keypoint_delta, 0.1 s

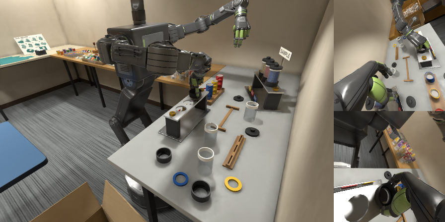R 136 416 863, 10 99 1, -15 1 99, 61, tips 16 7 125, 24 83 125, 6 82 125, -10 43 56, -22 42 51. L 384 207 1025, 0 100 -1, 13 1 99, 46, tips 15 -16 124, 24 -77 126, 6 -77 125, -10 -41 66, -22 -39 60. Base. Camera 573, -3 53 85, 100 6 0

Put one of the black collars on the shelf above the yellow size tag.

R498501500495500514500499484t502523498i499487499m500490498r500500500l501499501 L500500500500500504499500495t500500500i500500500m500500500r500500500l500500500 B500500500
